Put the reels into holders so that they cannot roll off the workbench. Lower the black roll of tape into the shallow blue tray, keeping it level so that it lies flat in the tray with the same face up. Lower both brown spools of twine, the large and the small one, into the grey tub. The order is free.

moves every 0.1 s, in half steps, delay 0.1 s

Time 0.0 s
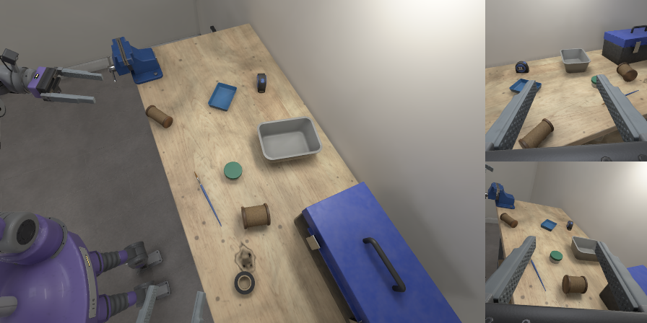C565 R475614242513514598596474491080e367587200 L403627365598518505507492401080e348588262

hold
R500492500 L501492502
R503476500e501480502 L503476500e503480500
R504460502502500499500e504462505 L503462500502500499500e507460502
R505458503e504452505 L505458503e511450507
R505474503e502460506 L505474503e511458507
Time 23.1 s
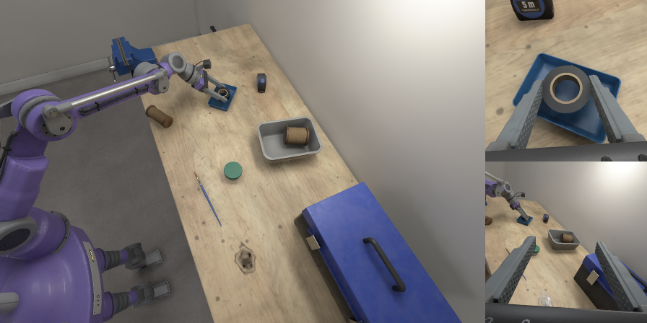C565 R483600224531515594593472474080e368578204 L488693418570571510513500401059e387616333

L500512500
L500504500
L500502500500500500510
hold
hold
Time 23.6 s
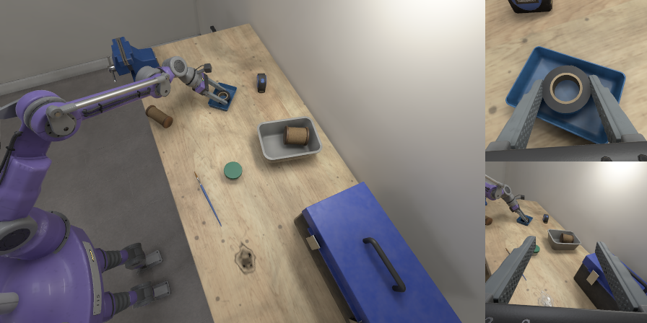C565 R483600224531514594593472474080e368578204 L488695418570571510513500401063e388617333

hold
hold
hold
L500492500
L499484498
L495470497
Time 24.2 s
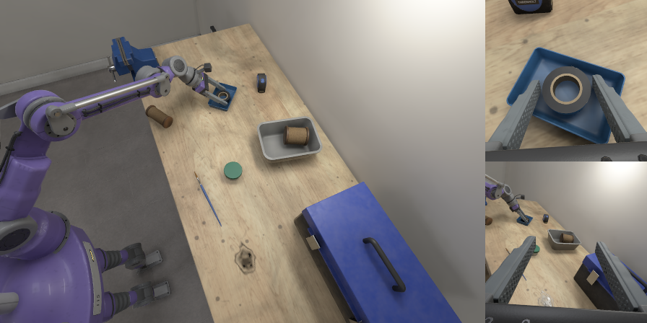C565 R483600224531514594593472474080e368578204 L488694418570571510513500401069e387616333

L487458497500504500500
L471450490501510502500
L453448484503516500505
L433454475503522500500
L418462469504528502500
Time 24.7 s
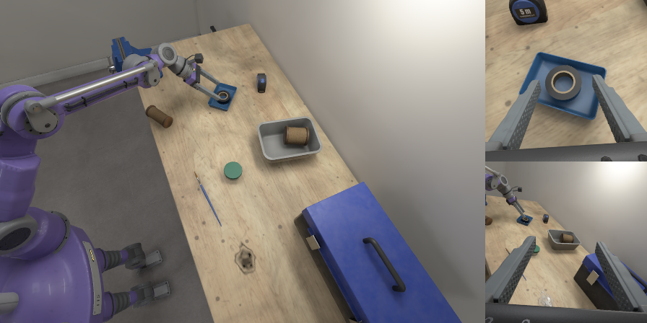C565 R483600224531514594593472474080e368578204 L477681415570571503502502400074e381607329

L408472464504532502500
L406478463504532502500
L404486462504532502500
L402492462504532502500
L400500463504532502500
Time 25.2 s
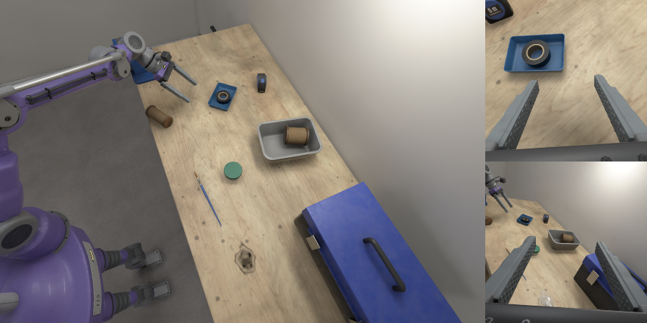C565 R483600224531514594593472474080e368578204 L451676404567573486473507404074e369597324

L400508463504532502500
L403514463504532502500
L404518465503530503500
L415520469503524503500
L430518472503520503500
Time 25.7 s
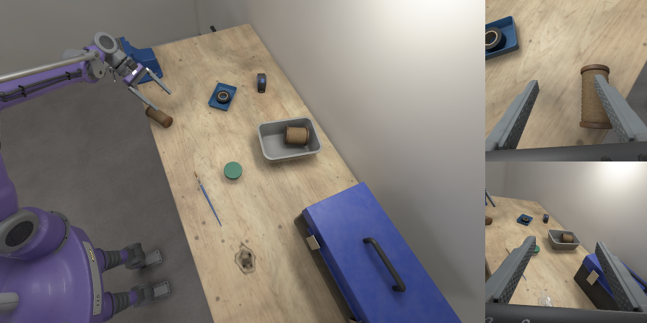C565 R483600224531514594593472474080e368578204 L426679394561574472449510415074e362593321

L451514481501516502500
L468510490501510502500
L486506496
L496502498498502501500
hold
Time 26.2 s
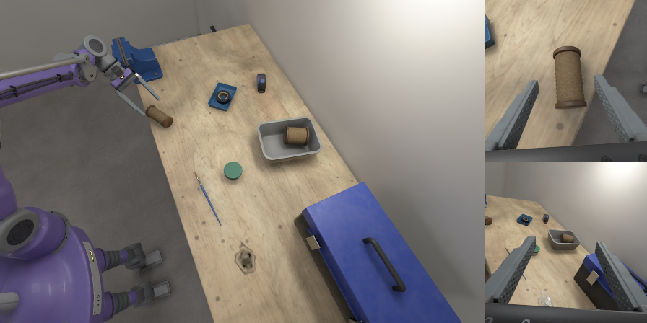C565 R483600224531514594593472474080e368578204 L418681391558575468442511420074e360592321

hold
L504508499
L507520496
L512534496
L515542493
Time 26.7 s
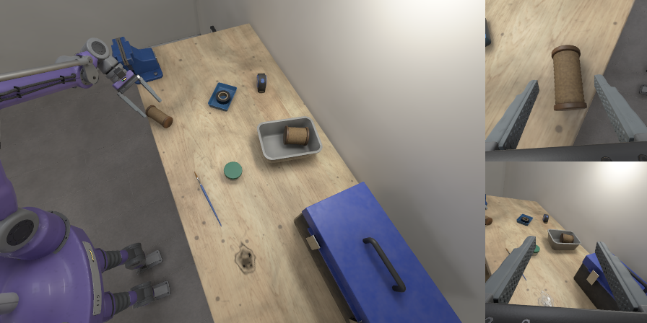C565 R483600224531514594593472474080e368578204 L419685391558575468442510420074e361594323

L516544492
L515540493
L511528494
L506516498
L502506499
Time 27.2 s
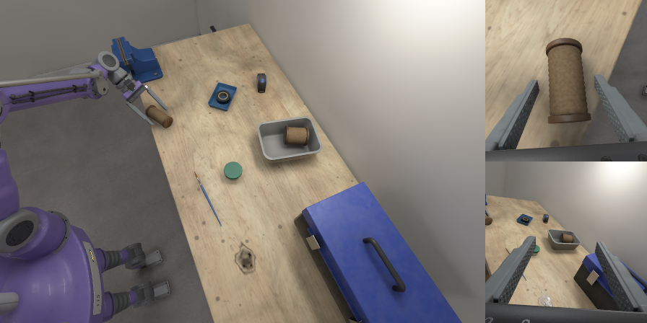C565 R483600224531514594593472474080e368578204 L423694389558575468442510420074e363597326

hold
L500500500501500502460
hold
hold
hold
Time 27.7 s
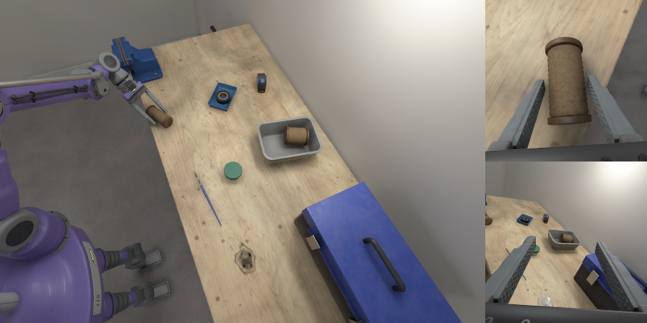C565 R483600224531514594593472474080e368578204 L423695389557575468441510420051e363596326

hold
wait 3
L500492500
L502484499
L510472497
L521464494497498500500
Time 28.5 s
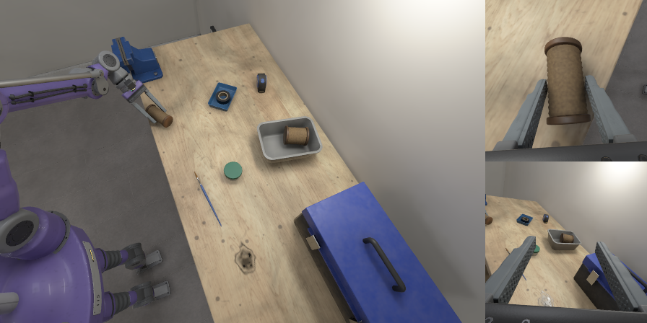C565 R483600224531514594593472474080e368578204 L423692389557576468441510420050e363595324

L540458488496498498500
L560456482496498498500
L578464475494496499500
L591470469493494501500
L597474467493494501500
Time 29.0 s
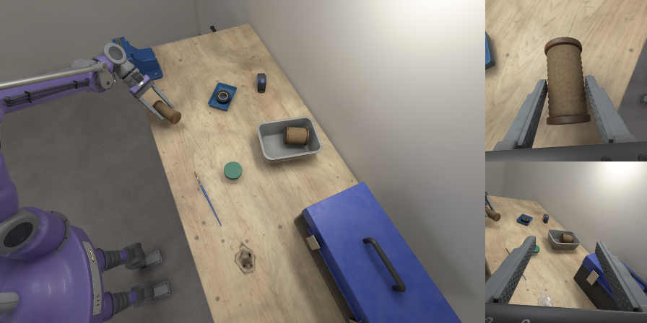C565 R483600224531514594593472474080e368578204 L439682384558574466444507418050e368593319

L598476469492494499500
L598476469492494499500
L598478469493492501500
L598480469494492499500
L598482469494492499500
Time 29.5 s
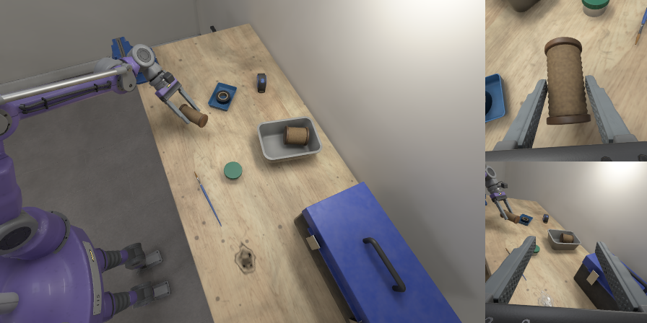C565 R483600224531515594593472474080e368578204 L466675376559572465449500414050e376596317

L598484469493490501500
L598486469491490502500
L598486469493490501500
L598488469493488501500
L598490469494488502500
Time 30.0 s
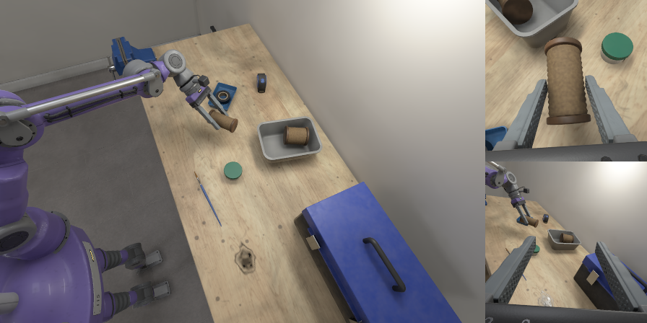C565 R483600224531515594593472474080e368578204 L493671367561571465457493410050e387602317

L601492469494488502500
L602494471494486502500
L601496469493486501500
L600496470493486501500
L598498472494486502500
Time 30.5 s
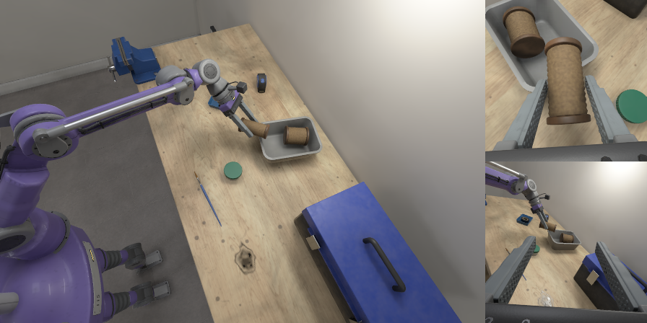C565 R483600224531515594593472474080e368578204 L521670359563570468468486406050e401614317

L585498474494488502500
L569500477496488501500
L547500485497492500500
L525500490497496500500
L512498496
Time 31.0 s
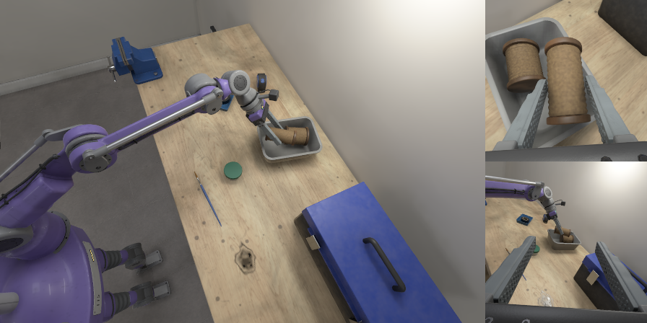C565 R484600224531515594593472474080e368578204 L540670353565571471477481404050e411631317

hold
L500500500
hold
hold
L498510501
